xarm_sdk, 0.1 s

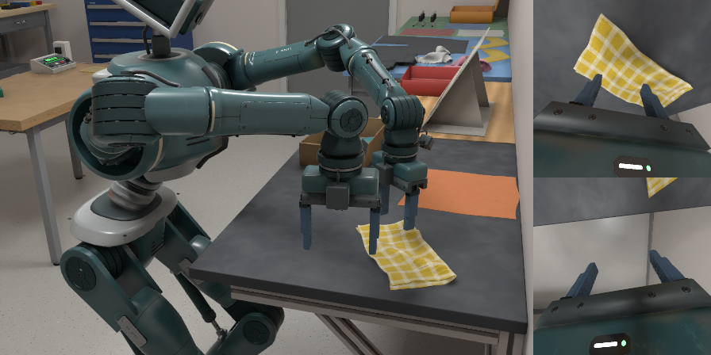R 478 -269 911, 0 0 -100, 99 14 0, 91. L 524 -10 845, -1 0 -100, 75 -66 0, 68. Base. Camera 683 -1078 1358, -35 86 -37, 93 36 -4
right.set_servo_cartesian([478.4, -268.7, 910.9, 180.0, 0.3, 98.3])
right.set_gripper_position(704)
left.set_servo_cartesian([524.5, -9.6, 845.2, -179.7, 0.4, 48.7])
left.set_gripper_position(525)
base.move(0.0, 0.0, 0.0)

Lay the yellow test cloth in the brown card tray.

right.set_servo_cartesian([477.3, -270.4, 911.4, 180.0, 0.3, 98.2])
left.set_servo_cartesian([534.0, -21.2, 846.2, -179.9, 0.1, 39.1])
left.set_gripper_position(556)
